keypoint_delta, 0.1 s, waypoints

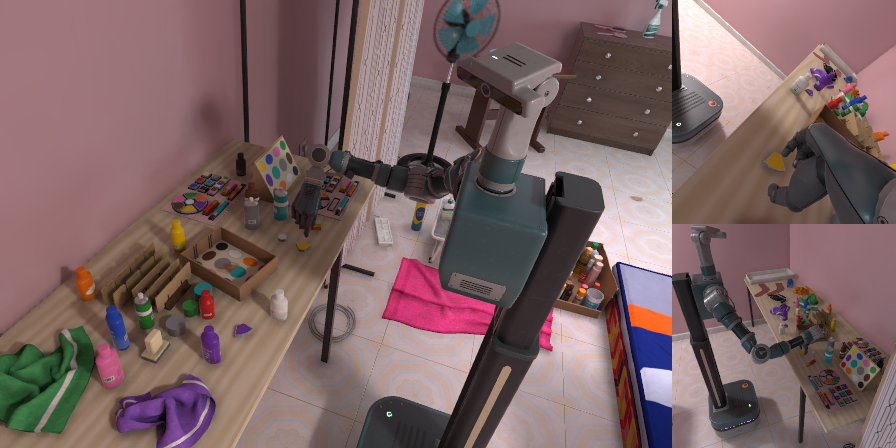R 0 926 1164, 0 100 0, -28 0 -96, 27, tips 15 17 124, 15 76 125, 6 44 75, -10 41 66, -22 39 60. Base. Camera 988, 5 61 79, 100 -9 0

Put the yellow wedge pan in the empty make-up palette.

R491512474494499502507499499t500500500i500500500m500500500r500500500l500500500 B500500500
